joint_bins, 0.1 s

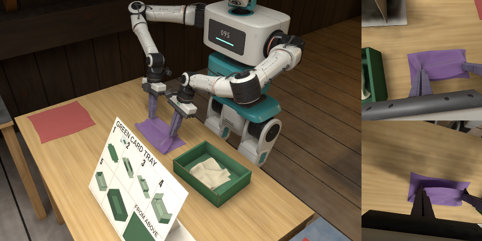R joints 94 48 -118 122 -114 58 -97, 410 -170 53, 21 11 -97, 1 99 12, 2. L joints 88 15 -110 110 -117 67 103, 411 -9 54, 27 -12 -96, -2 -99 12, 3. Torso joints 393. Base. Camera 1053 871 920, -50 -64 -59, -79 62 0

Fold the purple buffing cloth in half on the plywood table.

123 128 126 132 115 128 137 6 125 126 124 131 118 130 137 6 128 128 128 128
